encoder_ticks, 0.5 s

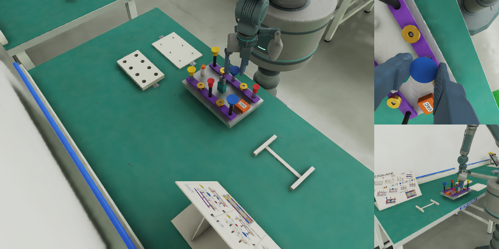R joints -17 29 137 -1 13 -29, 378 106 938, 1 0 -100, -73 69 -1, 38. Torso joints 281. Base. Camera 941 549 1652, -31 -45 -84, -79 61 -3
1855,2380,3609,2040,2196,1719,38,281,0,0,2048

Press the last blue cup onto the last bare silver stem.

1856,2412,3601,2039,2174,1719,0,281,0,0,2048
